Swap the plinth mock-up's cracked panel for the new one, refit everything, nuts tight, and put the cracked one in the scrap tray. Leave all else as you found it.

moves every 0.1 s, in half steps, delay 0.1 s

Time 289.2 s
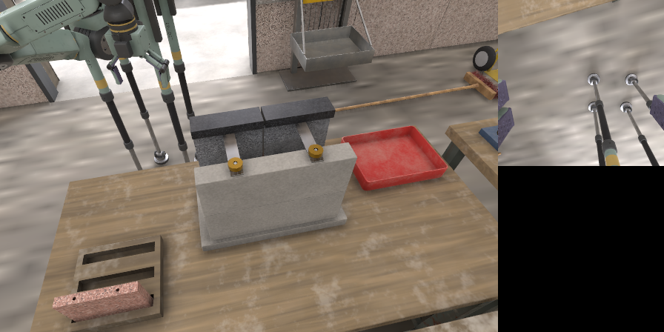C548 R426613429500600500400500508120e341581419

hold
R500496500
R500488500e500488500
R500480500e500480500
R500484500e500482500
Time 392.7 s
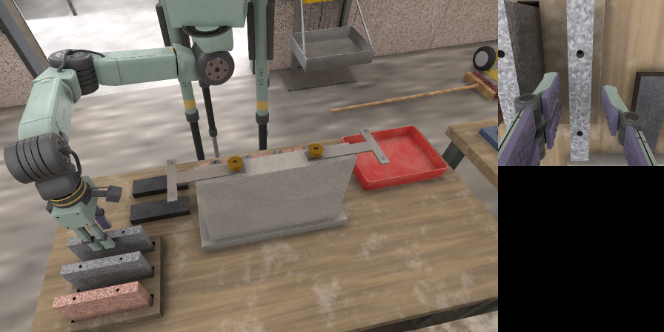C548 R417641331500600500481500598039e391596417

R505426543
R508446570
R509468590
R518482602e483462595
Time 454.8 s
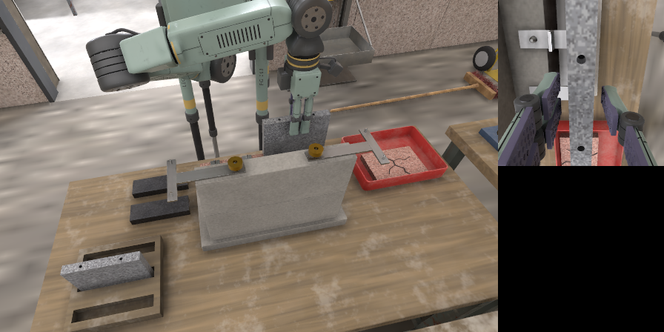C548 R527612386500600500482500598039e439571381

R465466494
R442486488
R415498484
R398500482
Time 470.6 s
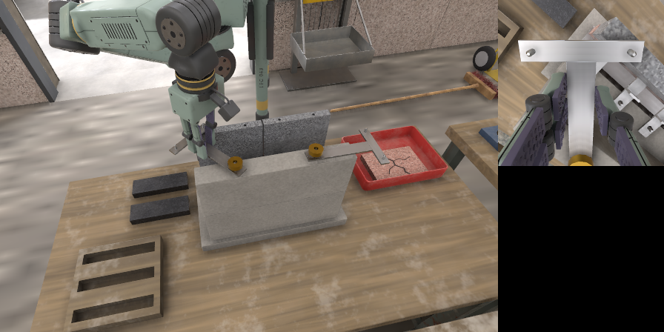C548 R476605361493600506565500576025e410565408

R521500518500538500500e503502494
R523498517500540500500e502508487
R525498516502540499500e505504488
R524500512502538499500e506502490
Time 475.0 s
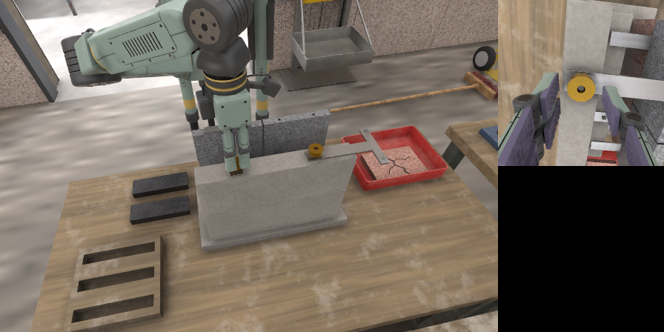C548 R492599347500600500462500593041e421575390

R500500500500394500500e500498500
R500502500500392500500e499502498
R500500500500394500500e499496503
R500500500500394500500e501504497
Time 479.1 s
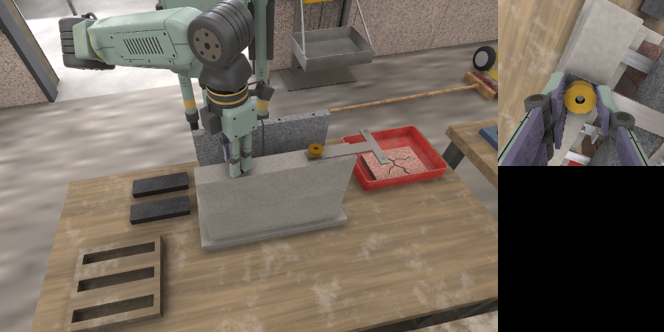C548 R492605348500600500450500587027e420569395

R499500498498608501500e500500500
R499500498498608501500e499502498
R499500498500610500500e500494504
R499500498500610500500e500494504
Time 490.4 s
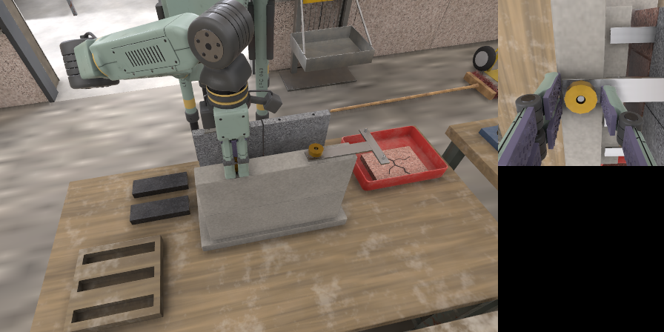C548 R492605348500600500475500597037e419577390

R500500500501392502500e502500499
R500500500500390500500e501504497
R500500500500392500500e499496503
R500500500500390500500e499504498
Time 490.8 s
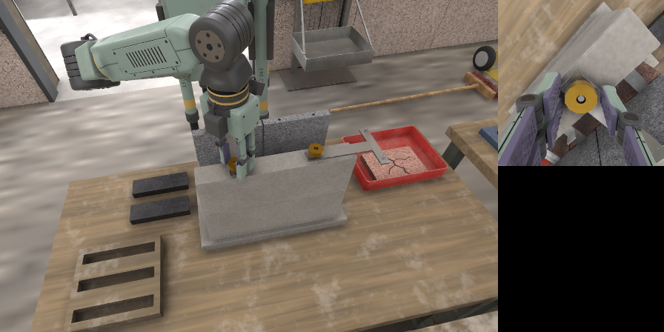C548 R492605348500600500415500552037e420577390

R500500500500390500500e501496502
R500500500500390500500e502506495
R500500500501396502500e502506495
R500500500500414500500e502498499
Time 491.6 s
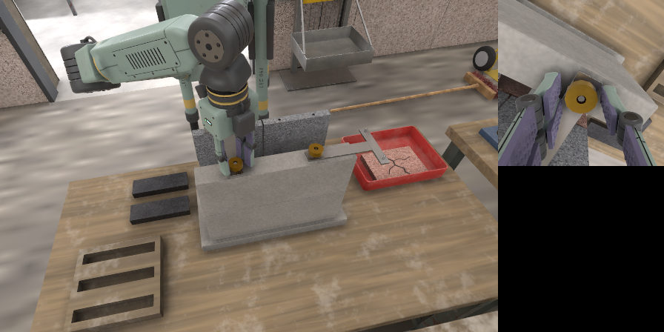C548 R492605348500600500423500436037e420578389

R500500500500500500463
hold
hold
hold
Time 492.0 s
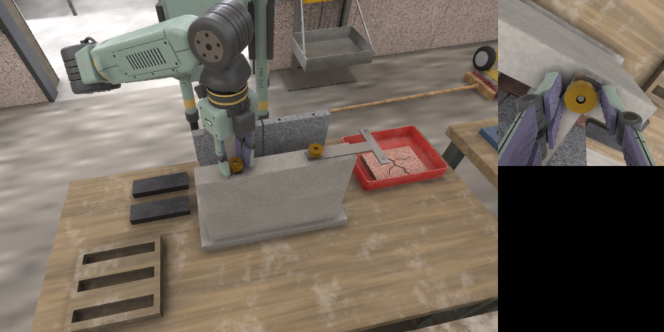C548 R492605348500600500424500435034e420578389

hold
hold
hold
hold
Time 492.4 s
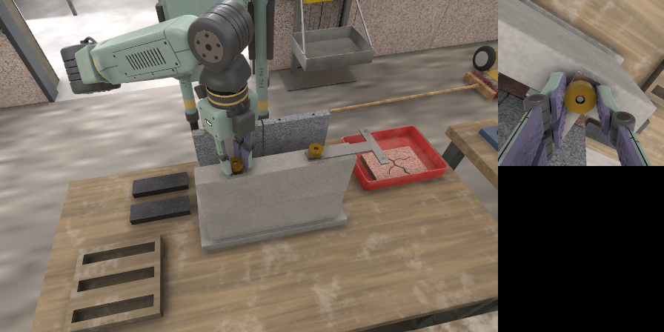C548 R492605347500600500424500435027e420578389

hold
hold
R501500502500544500500
R501500502500586500500e499462523
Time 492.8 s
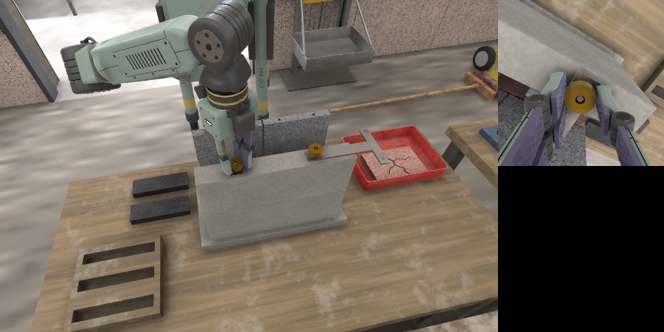C548 R492605347500600500422499437027e420578389

R501500502500606500500
R500500500500608500500
R500500500500610500500e500472518
R502500499500610500500e501482511
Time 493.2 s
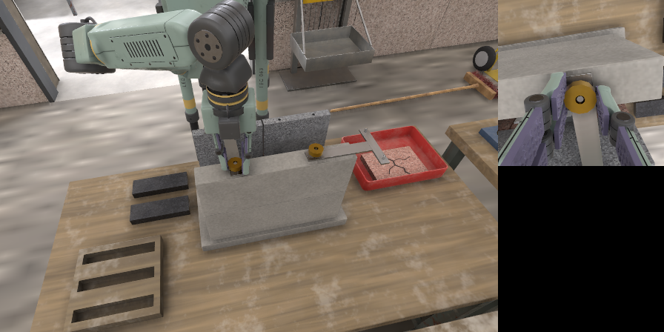C548 R492605348499600500400499507027e419570394

R502500499500608500500e501498502
R502500499499610498500e501500502
R500500500499610498500e499504498
R500500500498610501500e499502498
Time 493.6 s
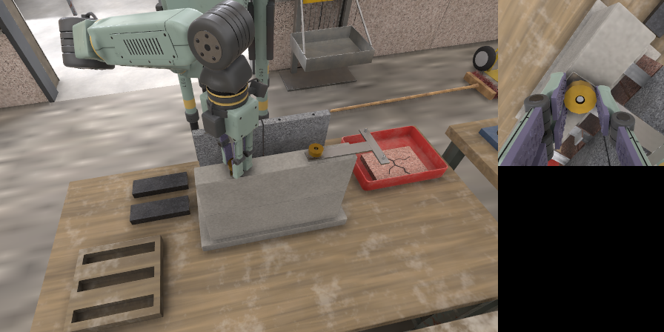C548 R492605348500600500433500575027e420569395

R499500498498610501500e500500500
R499500498497610499500e499504498
R499500498497612499500e498500501
R499500498498612501500e498500501
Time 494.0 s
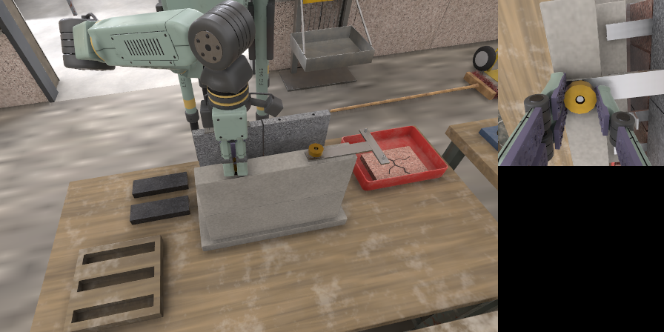C548 R492605348500600500506500600027e420569395

R499500498498608501500e501492506
R499500498498608501500e500494504
R499500498498610501500e498500501
R497500499498612501500e499496503
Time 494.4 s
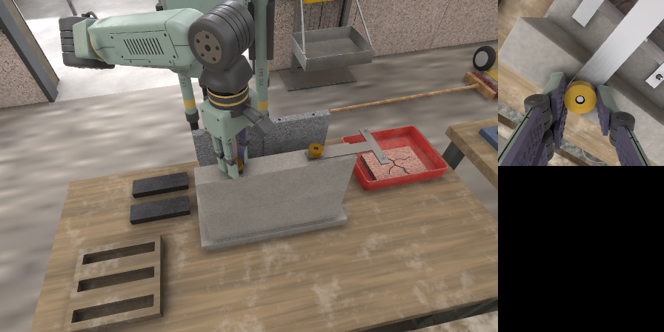C548 R492606348500600500574500567027e420568395

R498500501498608501500e498500501
R498500501500610500500e499498503
R498498501500610500500e500500500
R498498501500612500500e502500499
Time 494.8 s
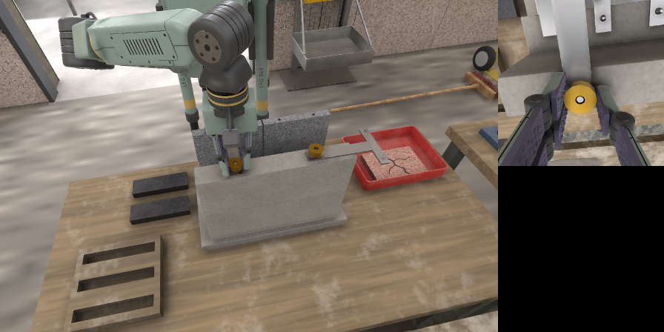C548 R492606347500600500600500497027e419569395

R498498501500612500500e501496502
R499498503501612502500e502500499
R502498504501610502500e502498499
R502498504500608500500e501502497
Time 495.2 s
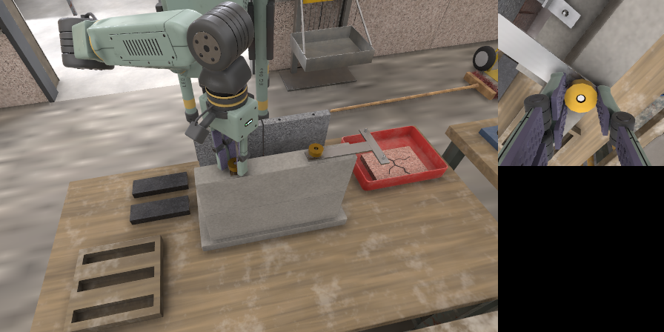C548 R492606347499600500570500428028e419569395

R501498502499590498500
R498498501499562498500
R501498502500534500500
R501498502500514500500
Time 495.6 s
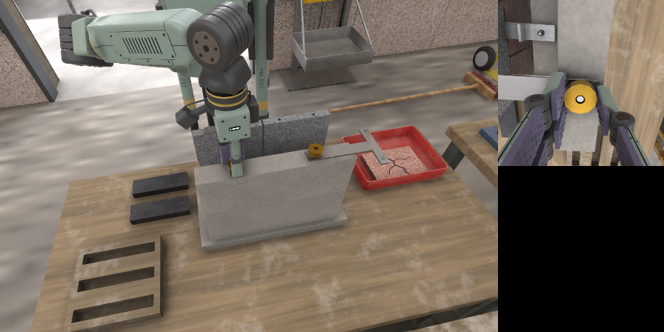C548 R492606347500600500521500402027e419567396

hold
hold
R503498501500500500514
hold
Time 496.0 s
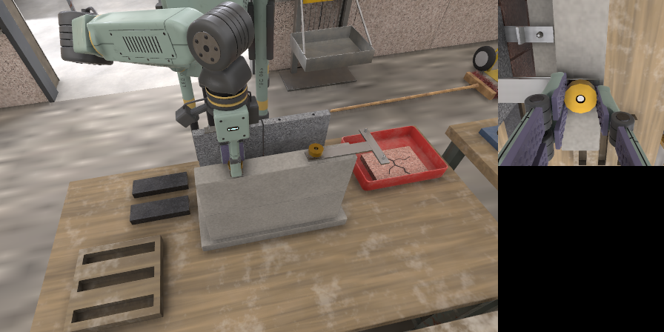C548 R492606347500600500518500402026e420567397

hold
hold
R500500500
hold
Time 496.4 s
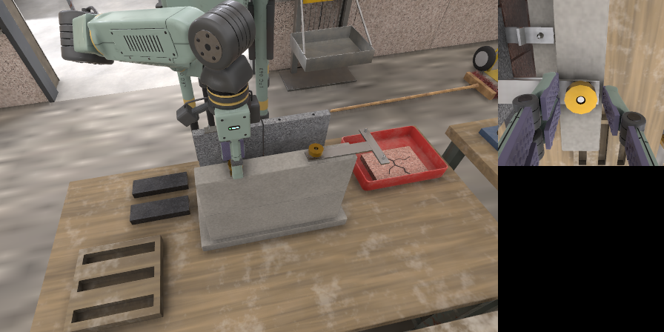C548 R492605347499600500518500402041e420566397

R500500500500478500500
R500500500500436500500e496532480
R500500500500404500500
R500500500500394500500
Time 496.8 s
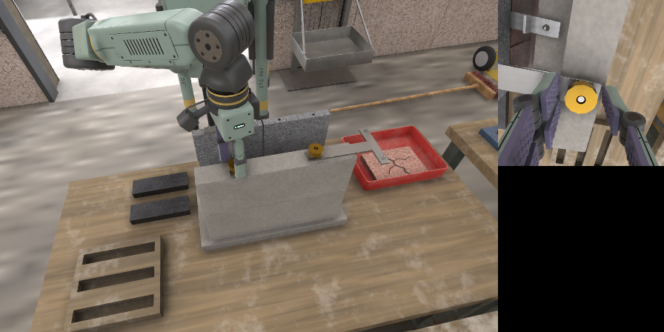C548 R492605347500600500546500411041e419569395

R500500500500390500500
R500500500501392502500e503524485
R500500500501392502500e502512492
R500500500500392500500e501496502
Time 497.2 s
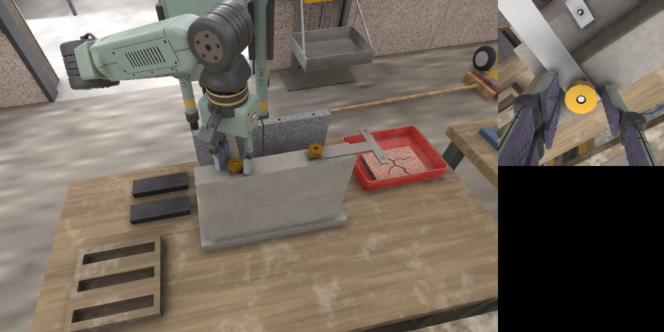C548 R492605347500600500595500468041e419577390

R500500500500388500500e499502498
R500500500500392500500e500498500
R500500500500404500500
R500500500500426500500e501506497
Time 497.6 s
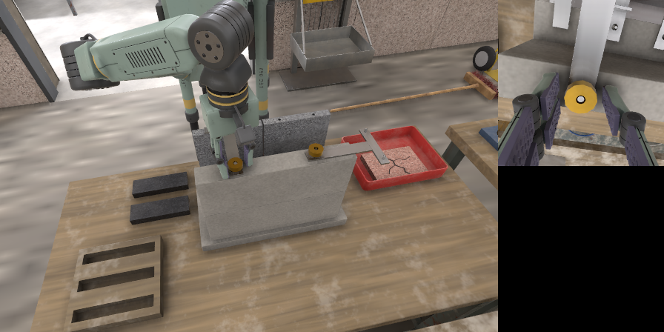C548 R492605347500600500590500543041e419577390

R501490502500444500500e503488505
R503468501500456500500e511470508
R517460502500460500500
R540472508500460500500
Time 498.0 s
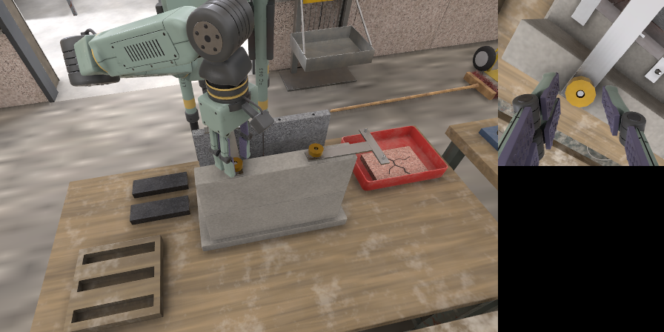C548 R493601348500600500567500574041e420575390

R569490511500460500500
R594498516500460500500
R610502519500460500500
R615502521500460500500
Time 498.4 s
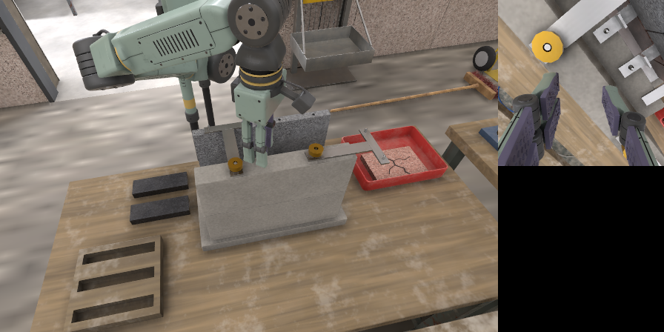C548 R508599350500600500542500591041e430573384

R615502521500460500500
R612502520500460500500
R613502521500460500500
R617504520499460498500
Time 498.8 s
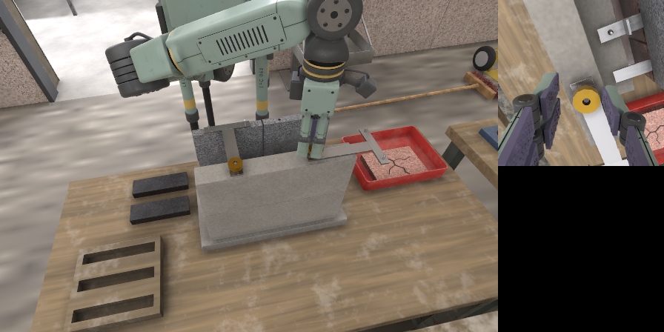C548 R532599355499600500514500599041e449572377

R604502517499460498500
R583502515499460498500
R556502511499468498500
R524502503499484498500
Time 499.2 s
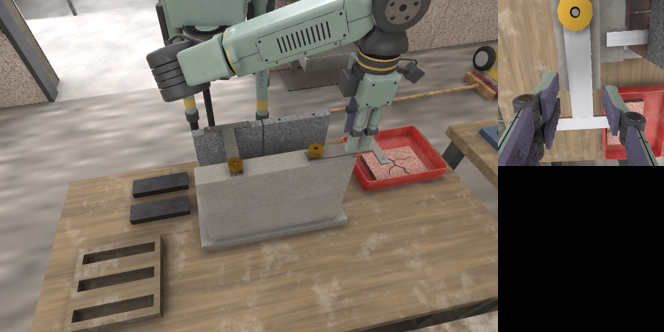C548 R552600359499600500486500599041e468572374

hold
hold
hold
R500516500
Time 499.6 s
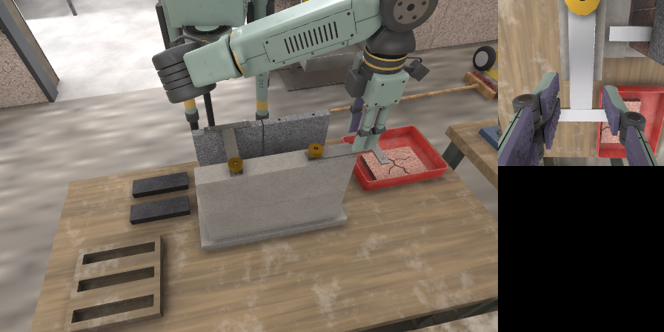C548 R553600359500600500481500598041e471573373

R500530500
R500536500
R500532500
R500520500
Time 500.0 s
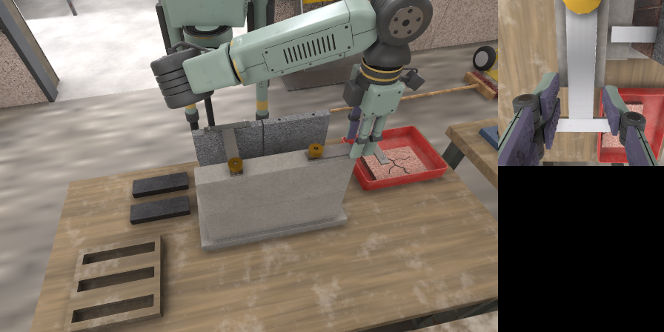C548 R554606359500600500482500598041e470575372

hold
R500502500500502500460
hold
R500502500500500500500
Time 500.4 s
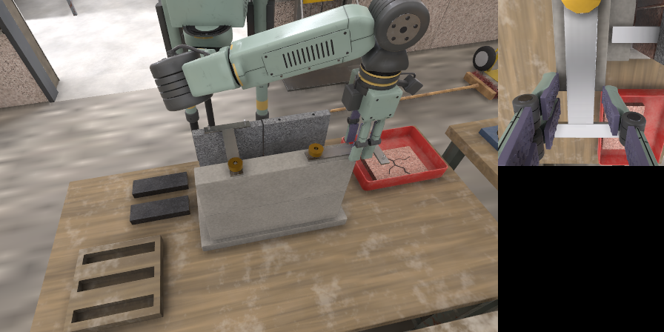C548 R553607359500600500482500598040e469576372

hold
hold
hold
hold
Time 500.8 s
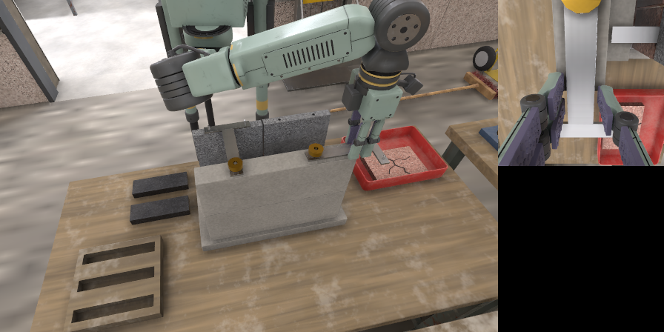C548 R553607359500600500482500598025e469576372

hold
hold
hold
R497496499502500495500
R497490499502500490500
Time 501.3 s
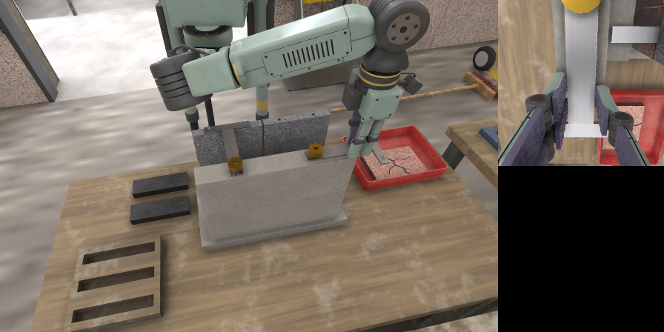C548 R553607359500600500482500598025e469576372

R496488497501500486500
R498488501502498487500
R497494506502490492500
R496496514501482497500
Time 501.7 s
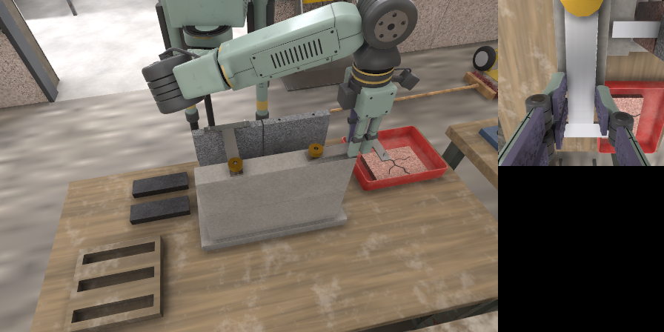C548 R553605359508600501482500598025e465577371

R495498521500472500500
R491500525500464500500
R489500526500460500500
R486500525500460500500
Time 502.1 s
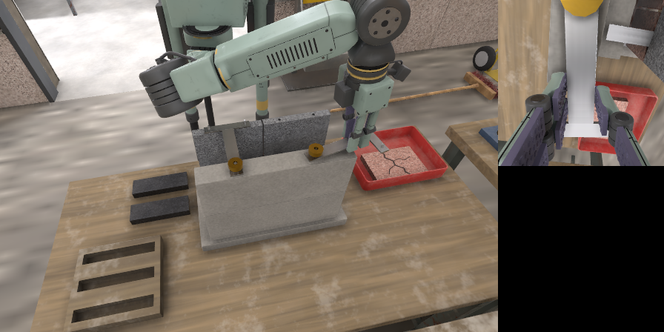C548 R552605363509600503464500593025e464579371

R485498524502462499500e488494504
R484498522503462501500e485490506
R483500523501460502500e488498502
R480500522500460500500
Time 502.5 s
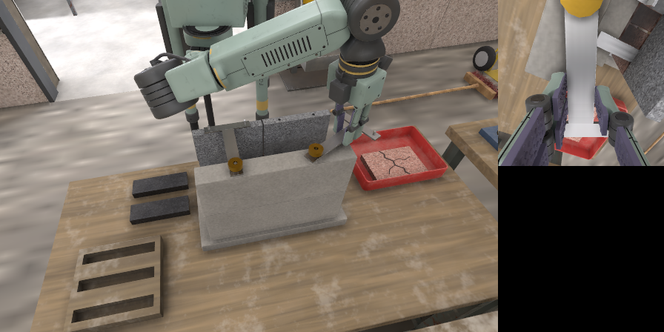C548 R549605368508600506439500579025e461579371

R479500520500460500500e487504500
R478498518500460500500e480488509
R477498517501460502500e481490508
R475498513501462502500e486502503
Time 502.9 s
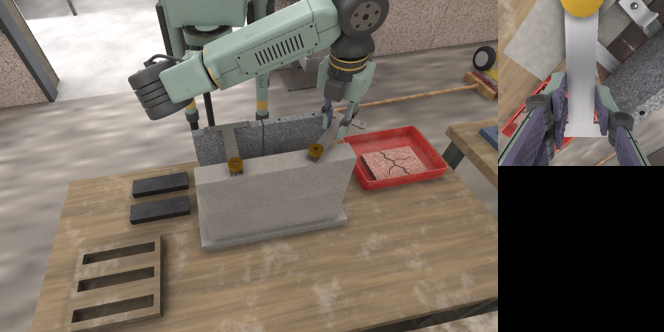C548 R545605372506600507419500558025e458579371

R475498513500462500500e485504501
R474498511500462500500e478490509
R473498510500462500500e478490509
R472498508500460500500e482500505
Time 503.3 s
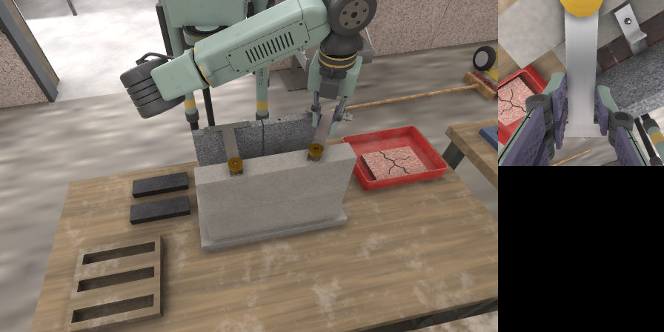C548 R539605374504600509406500534025e454579372

R472498503500460500500e480492509
R472498503501462502500e478488509
R471498502499462503500e482500505
R472500499498464501500e482500505
